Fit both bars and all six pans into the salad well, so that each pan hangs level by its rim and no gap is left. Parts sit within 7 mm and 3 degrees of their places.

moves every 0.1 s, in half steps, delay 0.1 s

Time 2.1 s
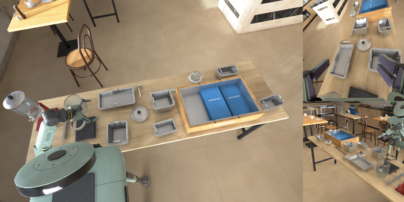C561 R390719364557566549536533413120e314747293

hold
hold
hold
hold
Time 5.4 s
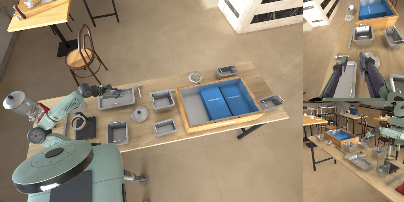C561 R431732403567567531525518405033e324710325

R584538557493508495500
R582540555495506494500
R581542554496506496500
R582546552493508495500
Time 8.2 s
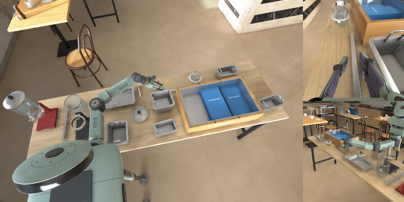C561 R504779443577563504505500400033e385742383

R540542499
R533538497
R526534498500500500500
R521528500
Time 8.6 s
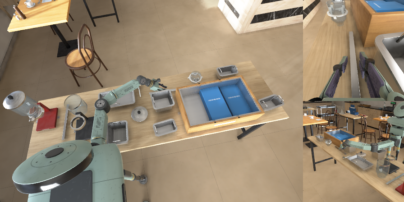C561 R512788443578563504504500400033e393747384

R513520499
R506510500
hold
R500502500
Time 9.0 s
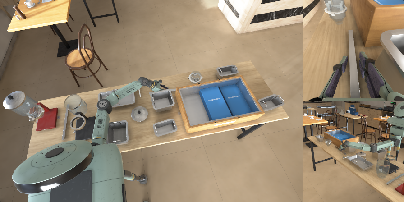C561 R514791443578563504504500400033e396750384

hold
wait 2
R500500500500500500467
hold
hold
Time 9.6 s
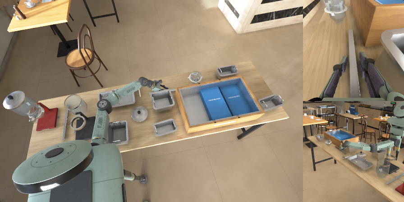C561 R514792443578563504504500400032e396750384

hold
hold
hold
R500496500
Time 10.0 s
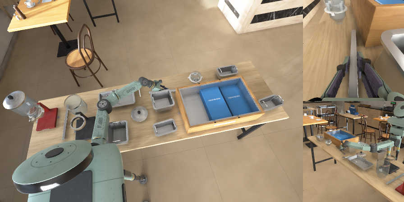C561 R514792443578563504504500400020e396750384

R500488500
R500474500
R500462500
R500462500
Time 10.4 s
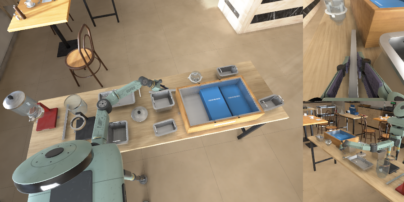C561 R514789443578563504504500400019e396748384

R500472500
R500482500
R500492500
hold
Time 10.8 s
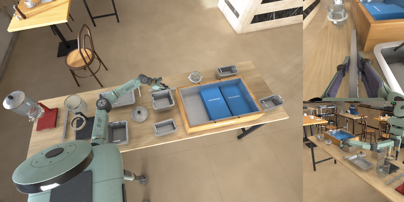C561 R514783443578563504504500400019e396745384

hold
R500506500
R500512500
R500522500
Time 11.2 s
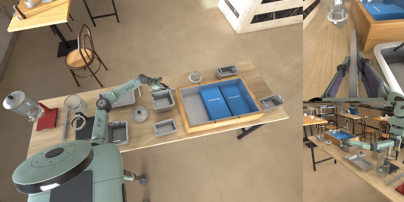C561 R514784443578563504504500400019e396745384

R500528500
R500528500
R500522500
R500514500
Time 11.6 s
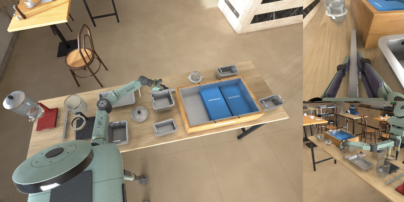C561 R514789443578563504504500400019e396748384

R500508500
hold
hold
hold
R499498499500500500510
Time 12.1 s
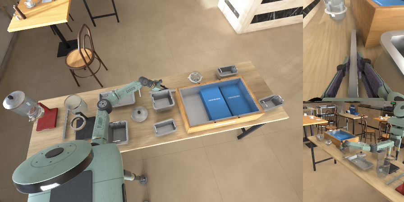C561 R514791443578563504504500400019e396750384

R499498499500500500508
R500500500
hold
R500504500
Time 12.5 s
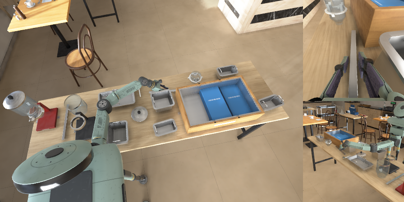C561 R514791443578563504504500400028e396749384

R500506500
hold
hold
hold
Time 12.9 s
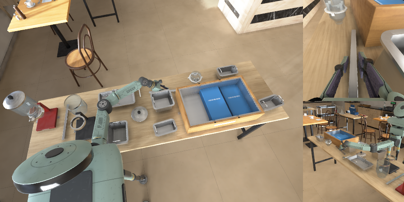C561 R514792443578563504504500400028e396750384

hold
R500502500
R500504500
hold
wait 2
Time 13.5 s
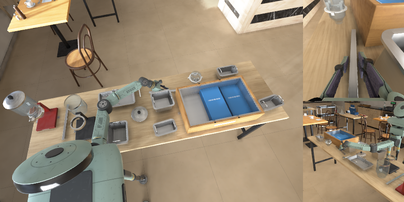C561 R514792443578563504504500400028e396750384

hold
hold
R500500500500500500472
hold
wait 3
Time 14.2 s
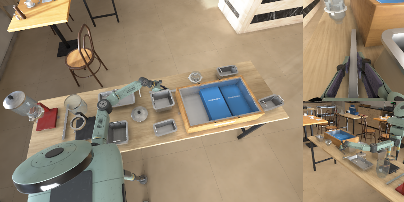C561 R514792443578563504504500400020e396750384

hold
R500496500
R500488500
R500476500
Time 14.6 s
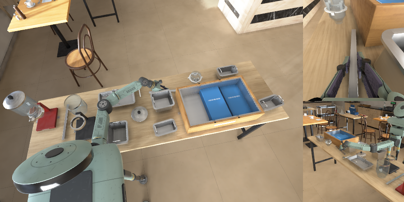C561 R514792443578563504504500400020e396750384

R500464500
R499460501e499470501
R500468500
R500482500
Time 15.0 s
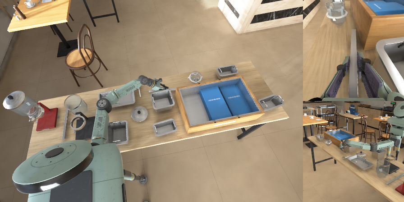C561 R514786443578563504504500400020e396746384

hold
hold
hold
R500490500
R500480500
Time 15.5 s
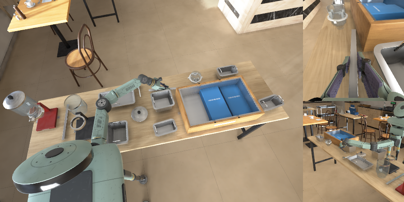C561 R514783443578563504504500400020e396744384

R499464499
R499450499
R501436499500498500500
R503428497500494500500
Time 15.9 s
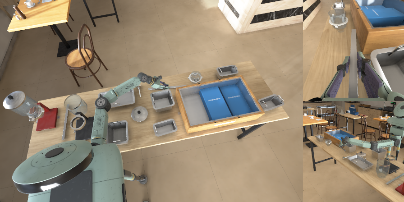C561 R514776443578563504504500400020e396741384

R506430495500488500500
R507438493500482500500
R512450486500476500500
R513460485500470500500
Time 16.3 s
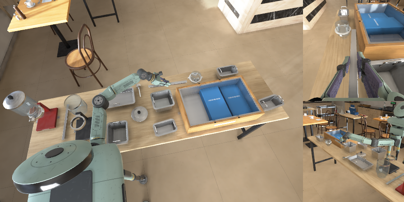C561 R515762442577563511513500401020e395730383

R515466484500466500500
R515472481500464500500e508414474
R515474481500464500500e516422472
R515474481500464500500e524428470
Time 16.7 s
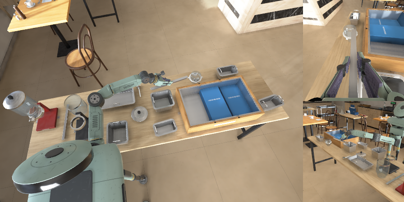C561 R519755438572563529537501407020e395713378

R515478481499464501500e533438470
R517480480500462500500e538450474
R515480481500462500500e538464479
R514482482499462499500e539478486
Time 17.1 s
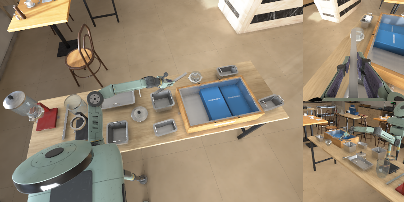C561 R522750434561563547561501420019e401700372

R515486481499462499500e544490492
R516488482500462500500e548496494
R515492481500462500500e553504496
R515494481500464500500e555512498
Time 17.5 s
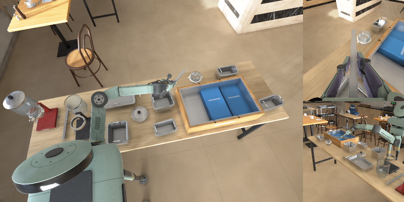C561 R525747430546563562580501440019e410697370

R517498480500464500500e559520500
R515500481500464500500e562526500
R515502481500464500500e567532499
R515504481500462500500e571534495
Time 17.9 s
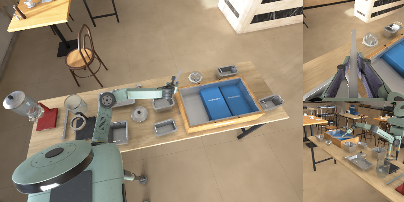C561 R529746426527563572593500464019e422701370

R514506479500462500500e573536491
R514508479501464501500e573540488
R515510481501466501500e574542484
R515510481500466500500e572540478
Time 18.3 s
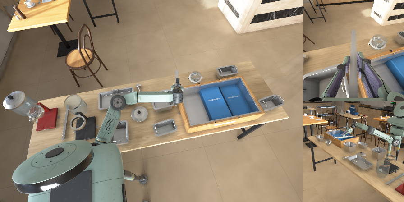C561 R532747422506564577600500492019e438709368

R511508482500470500500e561530475
R509506486501478499500
R506504492503484500500
R503502494501490501500
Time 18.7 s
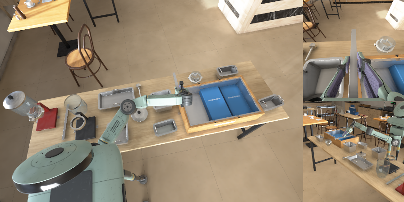C561 R534749418489564576599500514019e451715363

hold
hold
R500500500
hold
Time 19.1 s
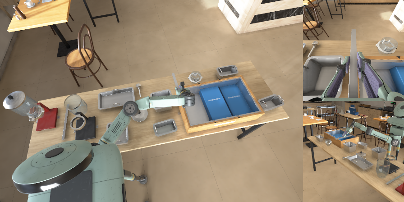C561 R535750418485563576598501518019e454716361

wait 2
B499498500
B496494500
B492487500
B487480500
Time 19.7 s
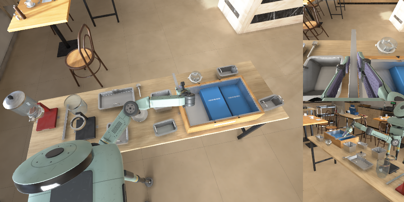C561 R536750418486563576598501518019e455716361

R501500499500498500500 B484474500
B480469500
B478464500
B476462500
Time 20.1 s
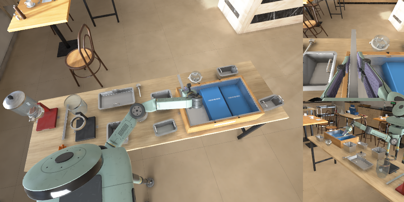C561 R547750413485563576598500519019e467716356

B475460500
B475459500
B475460500
B476462500
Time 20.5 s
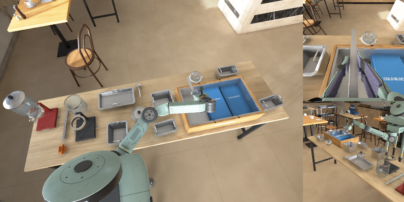C561 R566750405485563576598500519019e486716349

B478465500
B481469500
R500500500 B484475500
B488480500
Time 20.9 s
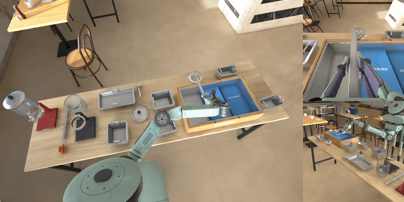C561 R583750399485563576598501519019e503716342

B491486500
B496493500
hold
hold
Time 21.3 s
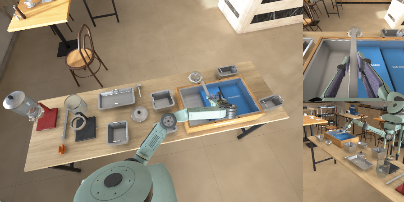C561 R590750396485563576598501519019e510716339

hold
hold
hold
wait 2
R499508501
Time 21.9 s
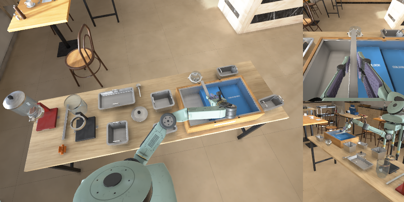C561 R590750396485563576598501519019e509716339

R497518503
R494532503
R494540503
R497540503
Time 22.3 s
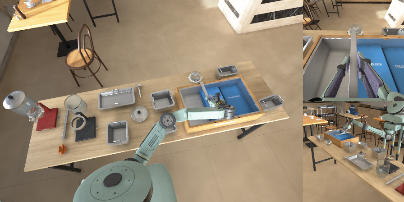C561 R589755396485563576598501519019e509718341

R499536501
R500528500500502500500
R500522500
R499516499
